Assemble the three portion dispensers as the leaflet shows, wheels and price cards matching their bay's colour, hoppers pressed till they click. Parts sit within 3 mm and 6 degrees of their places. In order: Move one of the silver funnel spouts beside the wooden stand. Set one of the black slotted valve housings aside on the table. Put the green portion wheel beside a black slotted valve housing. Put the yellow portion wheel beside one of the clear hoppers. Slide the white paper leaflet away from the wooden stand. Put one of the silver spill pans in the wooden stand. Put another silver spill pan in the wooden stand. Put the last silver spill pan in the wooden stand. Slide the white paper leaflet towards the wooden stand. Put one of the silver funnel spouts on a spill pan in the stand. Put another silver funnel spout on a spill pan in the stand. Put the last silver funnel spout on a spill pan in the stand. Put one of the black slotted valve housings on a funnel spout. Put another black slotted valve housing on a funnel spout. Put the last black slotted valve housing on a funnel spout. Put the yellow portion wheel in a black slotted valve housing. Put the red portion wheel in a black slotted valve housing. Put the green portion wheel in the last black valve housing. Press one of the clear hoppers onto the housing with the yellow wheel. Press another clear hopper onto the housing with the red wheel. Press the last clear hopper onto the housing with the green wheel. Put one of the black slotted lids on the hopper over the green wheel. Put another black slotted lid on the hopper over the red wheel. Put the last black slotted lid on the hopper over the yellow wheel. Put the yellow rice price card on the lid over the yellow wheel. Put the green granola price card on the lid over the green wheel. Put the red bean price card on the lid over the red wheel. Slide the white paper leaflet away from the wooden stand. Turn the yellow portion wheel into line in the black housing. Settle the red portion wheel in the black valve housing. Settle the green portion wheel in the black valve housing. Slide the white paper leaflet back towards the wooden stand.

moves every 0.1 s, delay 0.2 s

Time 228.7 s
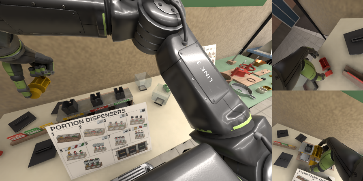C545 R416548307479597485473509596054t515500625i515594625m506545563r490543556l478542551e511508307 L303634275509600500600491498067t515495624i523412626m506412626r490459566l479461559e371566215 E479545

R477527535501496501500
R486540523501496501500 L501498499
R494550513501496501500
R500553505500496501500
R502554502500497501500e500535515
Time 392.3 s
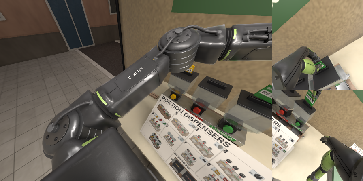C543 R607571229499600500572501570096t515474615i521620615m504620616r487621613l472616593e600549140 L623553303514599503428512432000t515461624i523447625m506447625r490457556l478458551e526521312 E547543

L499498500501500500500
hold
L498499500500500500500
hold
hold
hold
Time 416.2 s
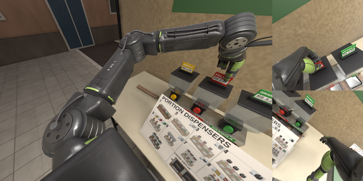C543 R607571228499600500572501570096t515474615i521620615m504620616r487621613l472616593e600549140 L598556330523597490426511433000t514459624i523445625m505446625r490457556l478458551e496529342 E547543

hold
L498499500
hold
hold
hold
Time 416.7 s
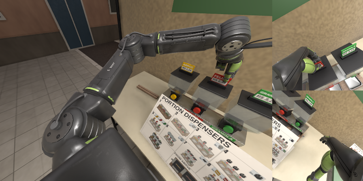C543 R607571228499600500572501570096t515474615i521620615m504620616r487621613l472616593e600549140 L598557330524596489426511433000t514459624i523445625m505446625r490457556l478458551e495530342 E547543

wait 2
Lt500484494
Lt500492498i500504499m500505498
Lt500501500i500499500m500499500
Lt500502500i500497500m500497500
Lt500504500i500495500m500495500
Lt500507499i500493500m500494500r500501502l500501501
Lt501506499i500496500m501496500r500503504l500501503
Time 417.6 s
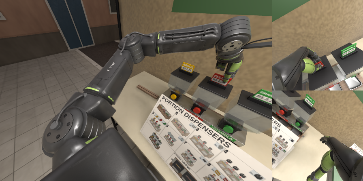C543 R607571229499600500572501570096t515474615i521620615m504620616r487621613l472616593e601549140 L598557330524596489426511433002t514461625i523444625m505444626r490457556l478458551e495530342 E547543

Lt501504500i500499500r500502506l501503504
Lt501501500r500501504l501501505
hold
Lr500500502l500500503
Lr500500502
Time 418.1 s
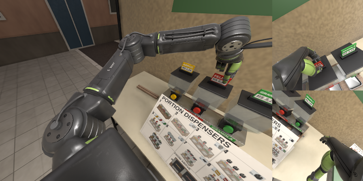C543 R607571229499600500572501570096t515474615i521620615m504620616r487621613l472616593e600549140 L598557330524597489426511433014t514468624i523439625m506439625r490460562l479461555e495530342 E547543

Lr500500502l500500502
Lr500500502
L499493500r500500502
L499484500
L498477500
L498474500
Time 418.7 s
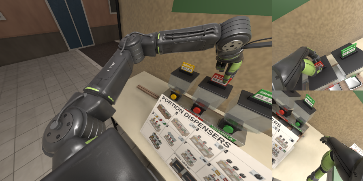C543 R607571228499600500572501570096t515474615i521620615m504620616r487621613l472616593e600549140 L598555330524596489427511433013t515467624i523439625m506439625r490460565l478461559e496529341 E547543

L498478500
L498486500
L498492500
hold
hold
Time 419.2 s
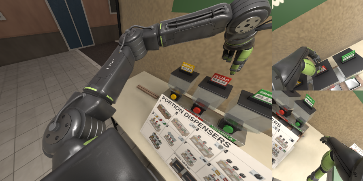C543 R607571229499600500572501570096t515474615i521620615m504620616r487621613l472616593e600549140 L598546330524596489426511433013t515467624i523439625m506439625r490460566l478461559e497526340 E547543

hold
R498496500 L499497500e500495499
R498489500e500490500 L499490500e500488499
R499481500e500482500 L498481500e501482499
R499475500e501479501 L498475500e501479499
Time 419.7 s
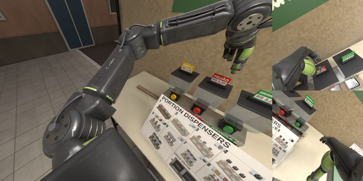C543 R607571229499600500572501570096t515474615i521620615m504620616r487621613l472616593e600549140 L598545330524597489426511433013t515467624i523439625m506439625r490460566l478461559e497525339 E547543

R498475500e501480502 L498475501e502479499
R498477500e501480501 L498476500e501479499
R499480500e500480500 L498480500e501481500
R499486500e498482498 L498486500e500483501
R498494500
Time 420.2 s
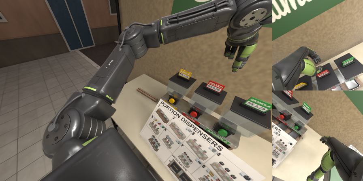C543 R607569229499600500572501570096t515474615i521620615m504620616r487621613l472616593e601550141 L598543330524597489426511433013t515467624i523439625m506439625r490460566l478461559e497525339 E547543

hold
hold
hold
hold
B500499500
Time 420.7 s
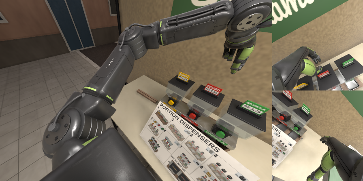C543 R607571228499600500572501570096t515474615i521620615m504620616r487621613l472616593e600549140 L597545330524597489426511433013t515467624i523439625m506439625r490460566l478461559e496524339 E547543

B497492500
B494481500
B490470500
B487461499
B484453499
